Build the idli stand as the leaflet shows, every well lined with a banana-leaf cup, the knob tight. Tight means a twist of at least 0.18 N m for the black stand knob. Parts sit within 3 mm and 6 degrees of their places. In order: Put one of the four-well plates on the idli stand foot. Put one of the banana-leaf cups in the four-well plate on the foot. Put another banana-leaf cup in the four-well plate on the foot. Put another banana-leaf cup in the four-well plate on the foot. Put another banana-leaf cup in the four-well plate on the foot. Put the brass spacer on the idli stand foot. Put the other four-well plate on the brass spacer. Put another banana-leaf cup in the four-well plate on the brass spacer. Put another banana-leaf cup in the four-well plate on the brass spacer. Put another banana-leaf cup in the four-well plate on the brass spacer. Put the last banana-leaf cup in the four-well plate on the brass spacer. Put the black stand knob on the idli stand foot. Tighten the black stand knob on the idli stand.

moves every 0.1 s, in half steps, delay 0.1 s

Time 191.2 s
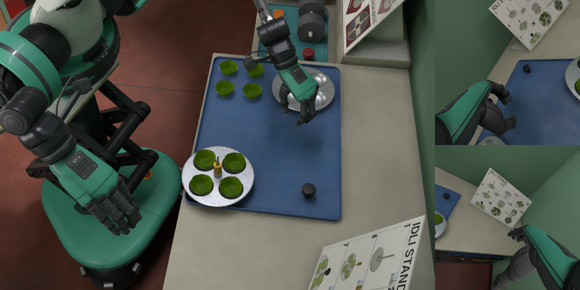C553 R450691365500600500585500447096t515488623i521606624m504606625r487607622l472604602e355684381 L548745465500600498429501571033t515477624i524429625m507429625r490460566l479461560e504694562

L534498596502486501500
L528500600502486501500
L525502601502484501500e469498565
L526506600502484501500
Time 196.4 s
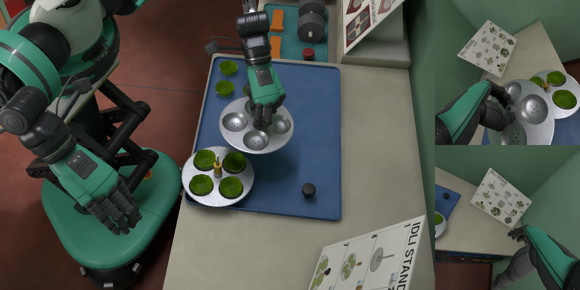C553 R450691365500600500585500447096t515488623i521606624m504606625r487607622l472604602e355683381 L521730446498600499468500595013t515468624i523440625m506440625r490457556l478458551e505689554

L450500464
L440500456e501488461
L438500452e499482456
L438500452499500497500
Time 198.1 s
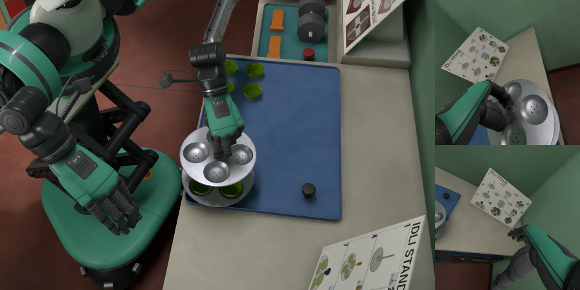C553 R450691365500600500585500447096t515488623i521606624m504606625r487607622l472604602e355683381 L498736428501600498465502594013t515468624i524440625m506440625r490457556l478458551e505688536

L500508500t501486496
L500510500
L500508500
Lt501487496
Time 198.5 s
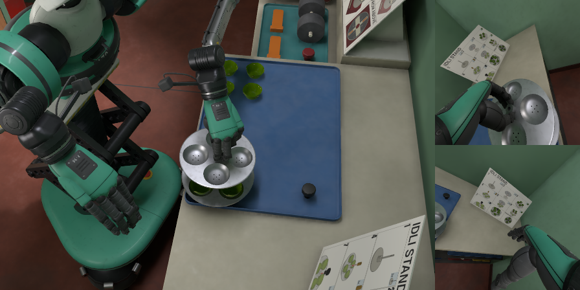C553 R450691365500600500585500447096t515488623i521606624m504606625r487607622l472604602e355683381 L498738428500600498465502594013t515467624i524440625m506439625r490457556l478458551e505688535

hold
hold
L502514501t501488497
L502530501
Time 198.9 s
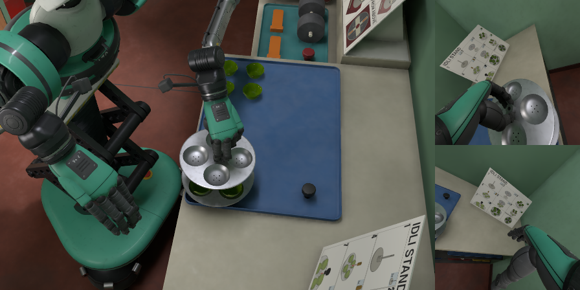C553 R450691365500600500585500447096t515488623i521606624m504606625r487607622l472604602e355683381 L498738428501600498465502594013t515467624i524440625m506439625r490457556l478458551e505689535

L500532500m500506498e501508498
L500526500t501491497i499505498m500504498
L501516503t500497499i500502499m500501499
Lt500501500i500499500m500499500
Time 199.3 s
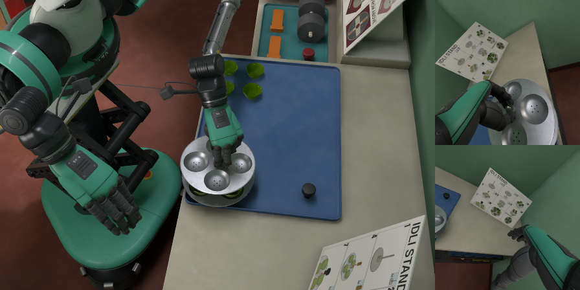C553 R450691365500600500585500447096t515488623i521606624m504606625r487607622l472604602e355683381 L498745428500600498465502594013t515468624i524440625m506439625r490457556l478458551e505691535

L500502500i500499500m500499500
Lt500502500i500498500m500498500
L500500500t500502500i500498500m500497500
Lt500506500i500493500m500494500r500501501l500501501
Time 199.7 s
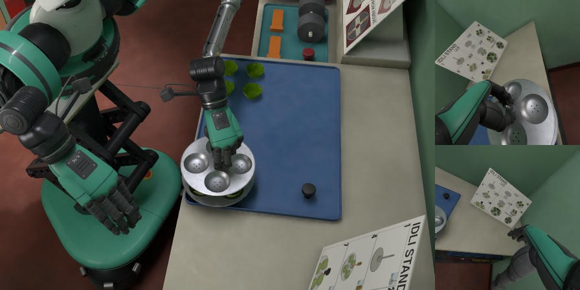C553 R450691365500600500585500447096t515488623i521606624m504606625r487607622l472604602e355683381 L498745428501600498465502594018t515470624i525437625m506437625r490457556l478458551e505691535

Lt500508500i499491500m500492500r500501502l500500503
Lt500506500i499494500r500502506l500501504
Lr500501504l501502506
Lr500503504
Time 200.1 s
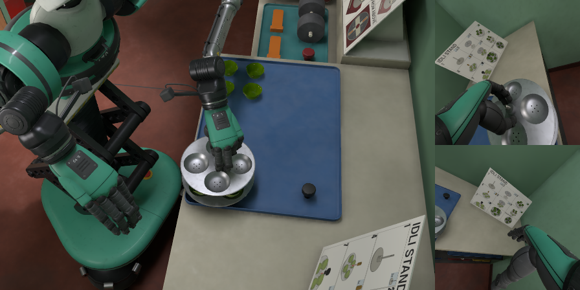C553 R450691365500600500585500447096t515488623i521606624m504606625r487607622l472604602e355683381 L498745428501600498465502594033t515477624i524429625m506430625r490459559l478458554e505691535

L500490500r500502503l500500502
L500474500r500501503l500500502
L501454507500498500500t500506500i500494500m500494500
L505442519502496501500t500511500i500488500m500489500
